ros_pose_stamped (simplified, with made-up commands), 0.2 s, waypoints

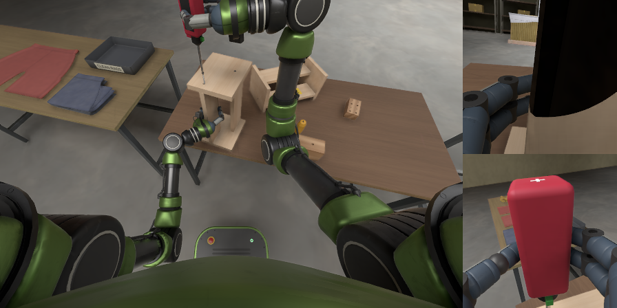R 568 88 531, 59 79 -15, 80 -59 2, 35, tips 0 -23 143, 12 29 147, -12 29 147. L 632 72 168, 94 -35 0, -35 -94 2, 11, tips 0 19 144, 12 -9 145, -12 -10 145. Base. Head 0 60. Camera 100 0 700, 50 0 -87, 0 -100 0
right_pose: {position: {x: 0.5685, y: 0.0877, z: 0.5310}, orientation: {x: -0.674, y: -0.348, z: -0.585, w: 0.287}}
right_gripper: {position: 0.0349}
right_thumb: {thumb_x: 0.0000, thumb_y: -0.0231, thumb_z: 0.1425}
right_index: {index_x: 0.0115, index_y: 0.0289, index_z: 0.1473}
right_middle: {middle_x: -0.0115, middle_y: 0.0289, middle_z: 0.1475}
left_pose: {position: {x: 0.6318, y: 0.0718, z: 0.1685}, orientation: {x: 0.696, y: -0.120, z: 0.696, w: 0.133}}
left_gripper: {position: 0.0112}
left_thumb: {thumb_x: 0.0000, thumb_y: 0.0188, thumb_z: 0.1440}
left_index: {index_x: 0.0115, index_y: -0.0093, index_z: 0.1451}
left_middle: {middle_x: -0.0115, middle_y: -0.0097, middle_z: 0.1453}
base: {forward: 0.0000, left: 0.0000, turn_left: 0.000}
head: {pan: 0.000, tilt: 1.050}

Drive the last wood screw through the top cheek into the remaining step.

right_pose: {position: {x: 0.5688, y: 0.0881, z: 0.5203}, orientation: {x: -0.674, y: -0.348, z: -0.585, w: 0.287}}
right_gripper: {position: 0.0195}
right_thumb: {thumb_x: 0.0000, thumb_y: 0.0103, thumb_z: 0.1251}
right_index: {index_x: 0.0115, index_y: -0.0013, index_z: 0.1372}
right_middle: {middle_x: -0.0115, middle_y: -0.0037, middle_z: 0.1350}
left_pose: {position: {x: 0.6319, y: 0.0720, z: 0.1669}, orientation: {x: 0.697, y: -0.121, z: 0.695, w: 0.132}}
left_gripper: {position: 0.0000}
left_thumb: {thumb_x: 0.0000, thumb_y: -0.0128, thumb_z: 0.1275}
left_index: {index_x: 0.0115, index_y: 0.0156, index_z: 0.1311}
left_middle: {middle_x: -0.0115, middle_y: 0.0182, middle_z: 0.1285}
head: {pan: -0.002, tilt: 1.051}
